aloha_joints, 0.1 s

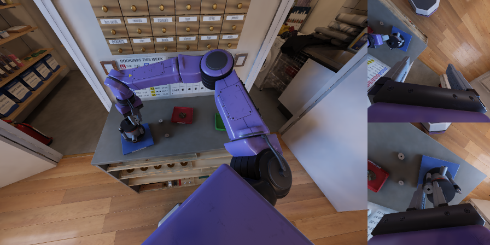R joints 117 26 60 84 89 92 -165, 557 -123 172, 0 0 -100, -12 99 -1, 23. L joints 152 -1 14 47 44 -133 61, 540 171 484, 0 0 -100, 0 100 0, 94. Torso joints 778. Base. Head -40 50. Camera 109 -49 629, 49 -41 -77, -64 -77 0
[2.655, -0.025, 0.245, 0.825, 0.761, -2.324, 1.061, 1.00, 2.047, 0.454, 1.044, 1.469, 1.557, 1.600, -2.887, 0.25, 0.778, 0.000, 0.000, 0.000, -0.697, 0.880]

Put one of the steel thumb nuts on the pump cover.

[2.655, -0.025, 0.245, 0.824, 0.762, -2.325, 1.061, 1.00, 2.037, 0.454, 1.042, 1.470, 1.554, 1.589, -2.890, 0.00, 0.778, 0.000, 0.000, 0.000, -0.695, 0.880]
